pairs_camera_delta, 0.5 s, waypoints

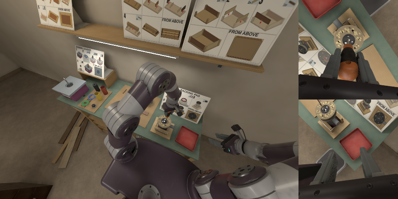R 383 228 581, -29 10 95, 87 -39 31, 50. L 141 101 735, 1 60 80, -96 22 -16, 33. Base. Camera 977, 0 -61 -80

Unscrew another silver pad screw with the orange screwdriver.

R: position x=+0 y=+0 z=+0 rotation rx=+0.1 ry=-0.3 rz=-0.9 | L: position x=-1 y=-2 z=+1 rotation rx=+0.5 ry=+38.9 rz=+51.6 grip=-33 | base forward=+0 left=-1 turn_left=+0.0
